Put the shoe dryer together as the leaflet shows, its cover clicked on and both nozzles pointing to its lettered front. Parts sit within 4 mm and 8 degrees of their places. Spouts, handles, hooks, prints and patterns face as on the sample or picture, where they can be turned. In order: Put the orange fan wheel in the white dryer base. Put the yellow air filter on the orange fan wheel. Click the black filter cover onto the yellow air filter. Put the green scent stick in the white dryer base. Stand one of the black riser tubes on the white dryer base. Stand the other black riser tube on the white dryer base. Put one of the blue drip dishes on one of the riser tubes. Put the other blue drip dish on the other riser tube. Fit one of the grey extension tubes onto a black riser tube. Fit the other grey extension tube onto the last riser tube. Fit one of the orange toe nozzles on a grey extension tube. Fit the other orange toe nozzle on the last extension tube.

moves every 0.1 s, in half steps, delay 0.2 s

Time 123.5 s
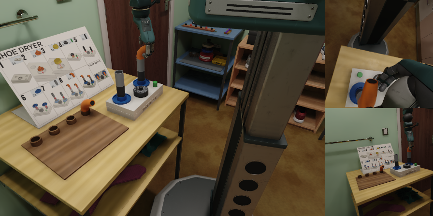C536 R484581472475583551539556427043t516517624i524575625m506576625e494434452

R446512438503496503500
R433526432503494503500
R427532428503496503500
R426534427503498503500
R426534427503498506500
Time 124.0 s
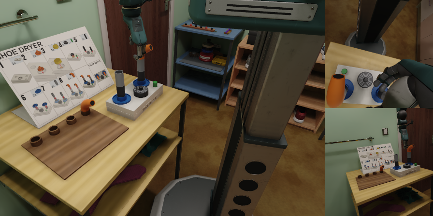C536 R472582455471581551541559430043t516517624i524575625m506576625e482436438

R424534428
R424534428501500504500
R423534427500504506500
R423534427501506507500
R426534430500506506500
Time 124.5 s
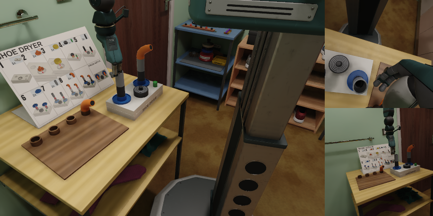C536 R454590438468579552539561431043t516517624i524575625m506576625e472444424

R432542443500508506500
R442554463498508504500
R457570491500510503500
R470582514500510503500
R480574523500508503500
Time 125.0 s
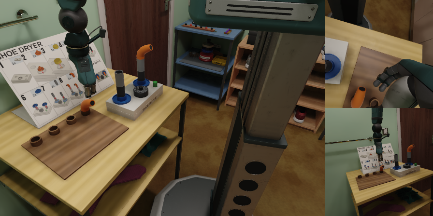C536 R435601422469578554532562429043t516517624i524575625m506576625e464457411

R489558524500504500500
R494536517500502500500
R495520510
R498508504
R501504501
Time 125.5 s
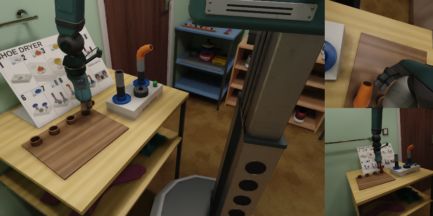C536 R430618426472578556527562427043t516517624i524575625m506576625e460475414

hold
hold
R495516513500504500500
R489532524500508500500
R487538528500508500500
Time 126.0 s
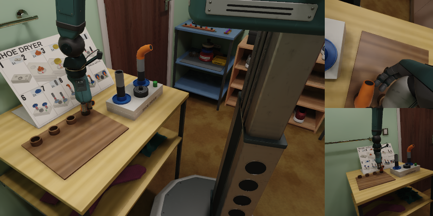C536 R429620428472578556526563426043t516517624i524575625m506576625e460478415

R489534524500506500500t500505500i500495500m500496500
R494522517
Ri500495500m500496500
R499502501t500504500i500495500m500496500
Rt499504500i500495500m500496500
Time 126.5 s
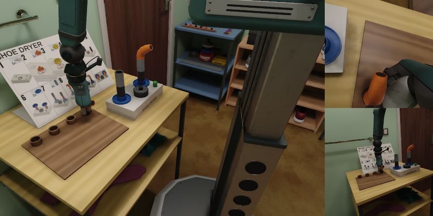C536 R427628433475578558523562425036t516521624i524571626m506572625e460486418

R500500500i500495500m500496500
Rt500499500i500499500m500496501
Rt501505499i500497499m500499500
Rt502518495i499491497m500494497
Rt503530490i498486495m500489494
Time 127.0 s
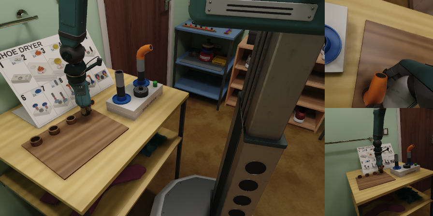C536 R427628433475578558523563425030t515523624i524567626m506568626e460486418

Rt503532489i498484495m500486494
R500494500
R500490500m499485494
R501484501i497484495
R501476501
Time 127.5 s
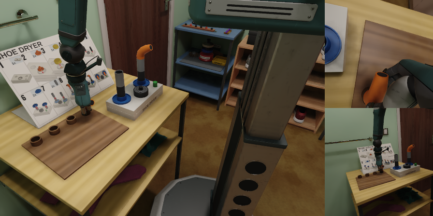C536 R427627433475578558523563425026t515526624i525566625m507569625e460486418

R500464500
R501450501
R511430503
R524416508500498497500
R542412513500494497500
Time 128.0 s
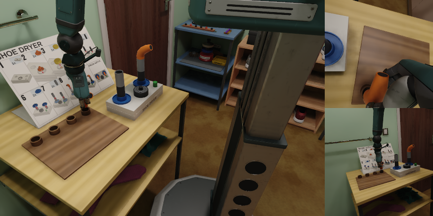C536 R427617433475578558523563425026t515526624i524566625m506568625e461477418

R554416518500492497500
R564422520499492496500
R571428522500494494500
R574432522499494496500
R575434524499494496500
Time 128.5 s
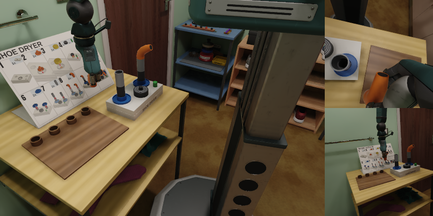C536 R443593438473578556529562427026t515526624i524566625m506568625e469449422

R572444523499494496500
R565458522499496496500
R550480517499498496500
R533498510499498496500
R517508506
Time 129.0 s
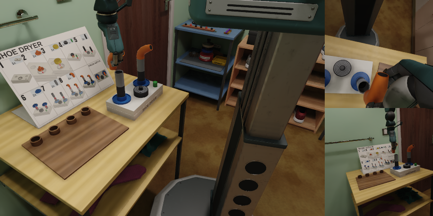C536 R460580443473579554534561428026t515526624i524566625m506568625e478435427

R507512502
hold
hold
hold
R500508500500496500500
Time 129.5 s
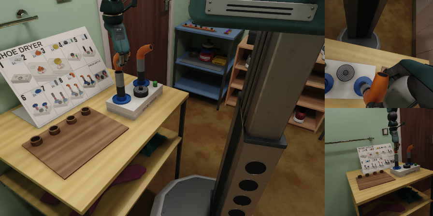C536 R463582444474580554536560428026t515526624i524566625m506568625e479436429

R501514499501494501500
R501516499
R500514500500498500500
R500512500
R501510501
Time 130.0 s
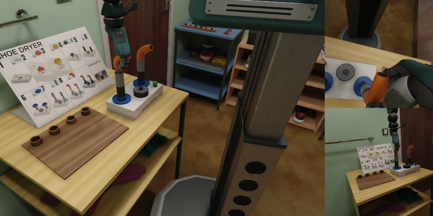C536 R463585444472580553538560430026t515526624i524566625m506568625e477438430

R500512500
R499514501
hold
hold
hold
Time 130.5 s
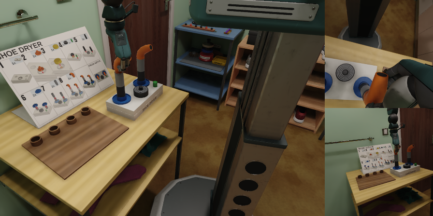C536 R464586443471580553538560430026t515525624i524565625m505567624e476440430

R499514501
R499520501
R497524503
R497526503
R491524505496500490500
R488520508494500484500t503536488m500491497
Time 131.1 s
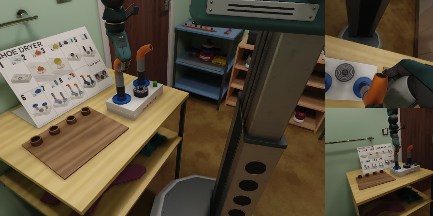C536 R464588443471579553537561430027t516521624i523561624m505563622e475441430

R494520505497500494500
R504522502502500509500
R511522501506500516500
R511522501506500516500
R500518503501500501500
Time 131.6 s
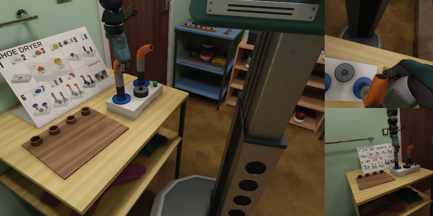C536 R464589443469578554536562430027t516520624i523560624m505563622e474443430

R488516505495500486500
R483514508493500477500
R485514508493500477500
R496516504498500491500
R504518502502500509500
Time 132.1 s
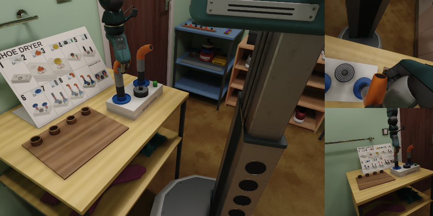C536 R463590443475582552540557429027t516520624i523560624m505563622e474443430

R504520502
R501520501501500501500
R497514503
R496508504
R498504504
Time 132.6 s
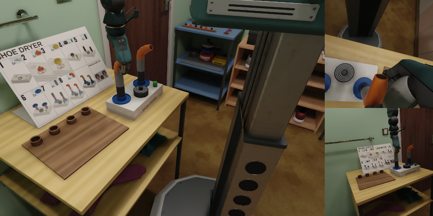C536 R464590443471579553537561430027t516520624i523560624m505563622e474444430

R498502504
R499502501
hold
R499504501t502533489i498486495m500488495
R499504501500500500500
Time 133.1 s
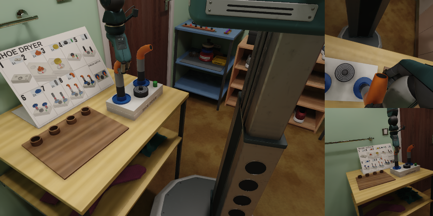C536 R463589443472580553538560430027t516522624i523563625m505565624e474443430

R499506501499500499500
R496512504496502490500
R494518505494502484500
R497520503499502496500t502535488i498488495m500490496
R504520502504500510500
R510522499506500519500
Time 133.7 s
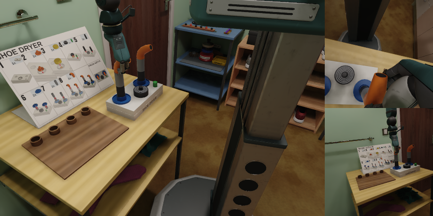C536 R463590443477582552540557428027t516521624i523561624m506564623e474444431

R510522499506500516500
R500518503501500501500
R491514505495500486500
R487512506493500477500
R485512508491500478500
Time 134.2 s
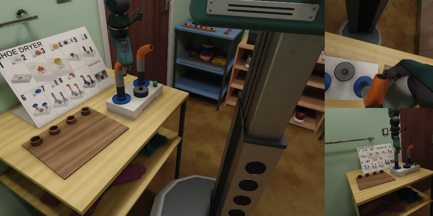C536 R464591443470579554535562430027t516520624i522560623m506563622e474444431

R493516504498500491500
R504518502504500507500
R507516502502500509500
R500514503
R497510503
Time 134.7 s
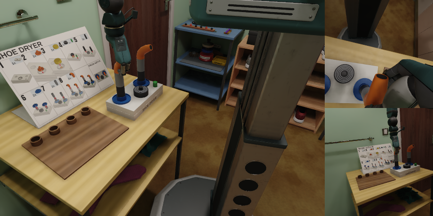C536 R464591443472580553537560429027t516520624i522560623m506563622e474444431

R497506503
R498504504
R497502503
hold
R499504501
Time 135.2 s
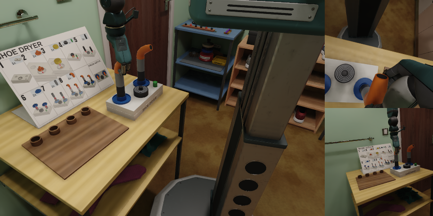C536 R464591443472580553537560429027t516522624i522562624m506565623e474444431

Rt502534489i499487496m500488496
hold
R499506501500500500500t502526493i499490497m500491497
R499504501t500509499i499496499m500497499
R499502501t500499500i499501500m500501500
Rt500497500i499503500m500504500
Rt500496499i500505500m500506500
Rt500495499i501511500m500509501
R500500500t499497500
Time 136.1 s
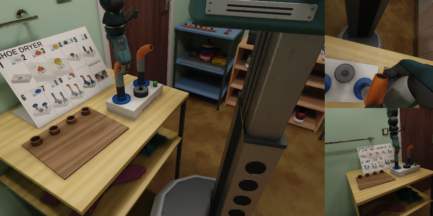C536 R464590443473580553537560429032t516519625i522565625m506567623e474444431

Rt499500500m500504501
Ri500502501m500502501
R501498499t500496500i500507501m500507501
R505484490500498500500t500488500i500514500m500514500
R511468479500494500500m500513500
